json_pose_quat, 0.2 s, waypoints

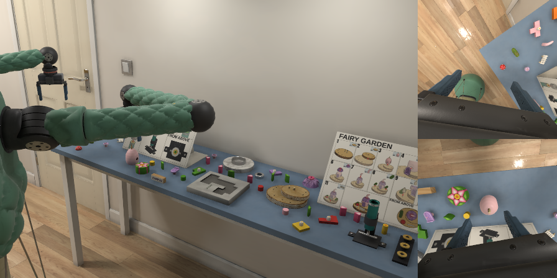R 518 -533 137, -1 0 -100, 58 82 0, 72. L 763 -147 271, 0 0 -100, 0 -100 0, 110. Base. Camera -1212 -603 795, 92 -16 -36, -16 -99 2
{"right": {"position": [0.518, -0.533, 0.137], "rotation": [0.003, -0.302, -0.953, -0.001], "gripper": 0.072}, "left": {"position": [0.763, -0.147, 0.271], "rotation": [0.001, -1.000, 0.000, 0.001], "gripper": 0.110}, "base": [0.000, 0.000, 0.000]}

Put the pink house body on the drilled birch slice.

{"right": {"position": [0.519, -0.528, 0.127], "rotation": [0.002, -0.294, -0.956, -0.005]}, "left": {"position": [0.763, -0.146, 0.272], "rotation": [0.001, -1.000, 0.000, 0.000]}}
